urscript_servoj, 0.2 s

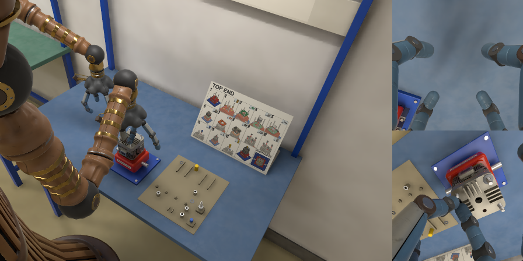R joints 5 6 -45 109 5 -113 7, 461 44 205, 0 0 -100, 82 57 0, 0, tips 0 -10 179, 116 0 177, 1 7 179, -116 0 177. L joints 73 70 -129 103 57 -60 -43, 499 396 115, 0 0 -100, -1 100 0, 101, tips 0 60 179, 61 0 179, 0 -60 179, -60 0 179. Torso joints 691. Base. Camera 73 -745 1108, 49 52 -69, 78 -62 9
servoj([0.0838, 0.1055, -0.7793, 1.9056, 0.0810, -1.9742, 0.1206]) # right
rq_move(255) # right
set_thumb([0.000, -0.010, 0.179]) # right
set_index([0.116, 0.000, 0.177]) # right
set_middle([0.001, 0.007, 0.179]) # right
set_ring([-0.116, 0.000, 0.177]) # right
servoj([1.2655, 1.2173, -2.2537, 1.7989, 0.9960, -1.0504, -0.7429]) # left
rq_move(123) # left
set_thumb([0.000, 0.060, 0.179]) # left
set_index([0.061, 0.000, 0.179]) # left
set_middle([0.000, -0.060, 0.179]) # left
set_ring([-0.060, 0.000, 0.179]) # left
set_torso([0.691])
set_base([0.000, 0.000, 0.0000])

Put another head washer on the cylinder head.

servoj([0.0843, 0.1054, -0.7784, 1.9001, 0.0812, -1.9686, 0.1189]) # right
set_thumb([0.000, -0.002, 0.175]) # right
set_index([0.116, 0.000, 0.176]) # right
set_middle([0.000, -0.005, 0.172]) # right
set_index([0.062, 0.000, 0.179]) # left
set_base([0.000, 0.000, 0.0001])
